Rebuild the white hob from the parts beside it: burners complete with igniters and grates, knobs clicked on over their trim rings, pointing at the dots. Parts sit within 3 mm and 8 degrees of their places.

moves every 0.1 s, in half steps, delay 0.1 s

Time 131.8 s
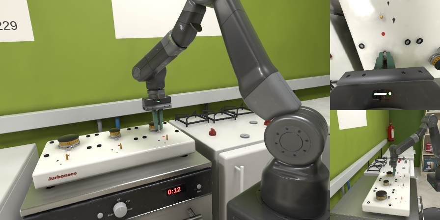C513 R487568463500600500407500464009e532453405

hold
hold
R503500497500500500515
hold
hold
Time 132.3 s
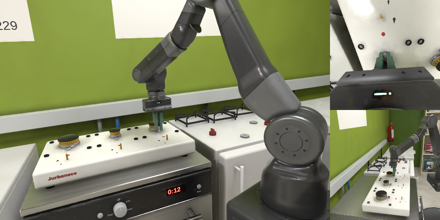C513 R487569463500600500407500464012e532453405

R502500499
hold
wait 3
R502474499
R508448500
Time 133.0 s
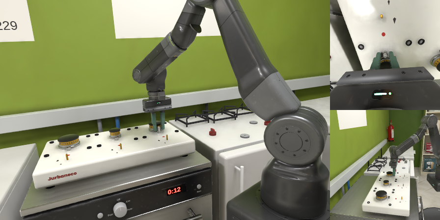C513 R487568463500600500407500464024e532452405

R533424507
R563416514500500500510
R592428522
R613448527
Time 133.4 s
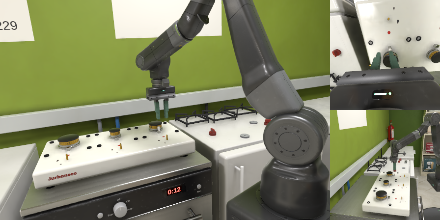C513 R496553466500600500407500464024e544446399

R626468529
R630478530
R632490529
R631496532
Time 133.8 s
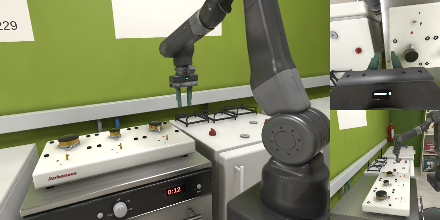C513 R522546472499600500407499464034e556443397

R631502532
R633506531
R632510529
R630512530
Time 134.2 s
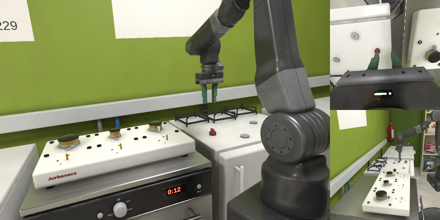C513 R550547478499600500407499464034e564442399

R629516532
R629520532
R631524532
R630526530
